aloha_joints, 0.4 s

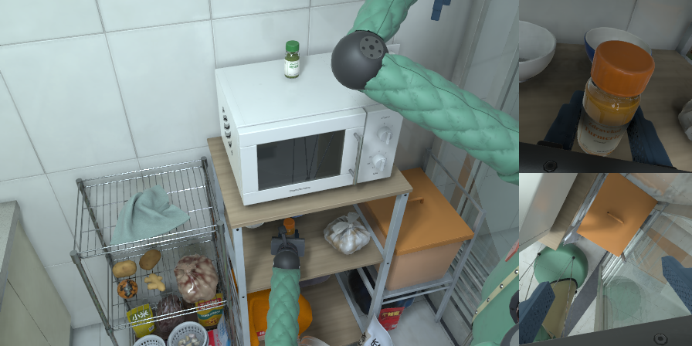R joints 115 -18 68 109 57 107 79, 498 -578 1402, 0 0 -100, 0 -100 0, 110. L joints 45 18 -79 83 -133 11 1, 773 -236 668, 41 -85 -34, -90 -43 -1, 42. Torso joints 667. Camera 287 724 1883, 40 -64 -66, -86 -51 -3
[0.784, 0.307, -1.379, 1.449, -2.330, 0.185, 0.013, 0.38, 2.000, -0.313, 1.195, 1.904, 0.999, 1.875, 1.380, 1.00, 0.667]

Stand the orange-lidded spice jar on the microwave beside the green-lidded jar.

[0.778, 0.309, -1.371, 1.457, -2.335, 0.191, 0.012, 0.29, 2.000, -0.313, 1.195, 1.905, 0.999, 1.875, 1.380, 1.00, 0.667]
